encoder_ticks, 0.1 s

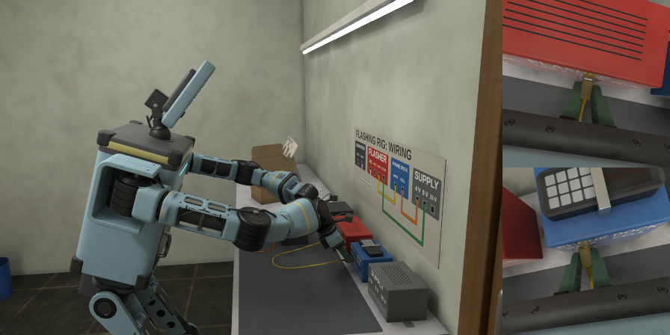R joints 90 9 -81 58 -136 64 57, 688 -64 45, 52 0 -85, -1 -100 -1, 16. L joints 92 15 -86 62 -130 62 56, 687 100 48, 51 -1 -86, 0 -100 0, 16. Torso joints 457. Base. Camera 347 -1187 647, 2 97 -23, 100 -4 -6
3070,2150,1126,2710,504,2781,2694,16,3100,2216,1073,2759,566,2759,2684,16,457,0,0,2048

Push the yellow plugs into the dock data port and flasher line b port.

3071,2139,1127,2683,502,2764,2685,0,3100,2206,1075,2733,562,2741,2674,0,457,0,0,2048
